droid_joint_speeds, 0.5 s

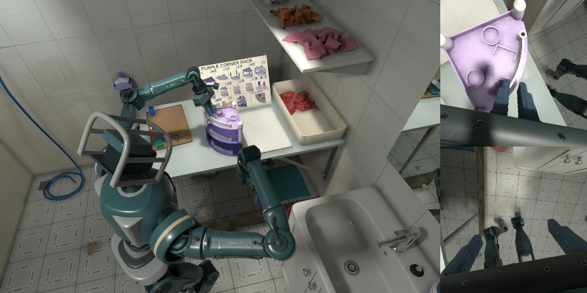R joints 107 52 -85 116 -72 102 -104, 381 -202 227, 0 0 -100, -18 -98 0, 110. L joints 108 46 -91 78 -67 88 -35, 547 222 265, 12 -34 -93, -94 -35 1, 14. Torso joints 391. Base. Camera -70 -630 1165, 41 54 -74, 75 -66 -6

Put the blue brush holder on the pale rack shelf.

[0.00, 0.00, 0.00, 0.00, 0.00, 0.00, 0.00, 0.00, 0.05, 0.57, 0.00, 0.19, -0.19, 0.02, 0.34, 0.58, 0.000, 0.000, 0.000, 0.000]
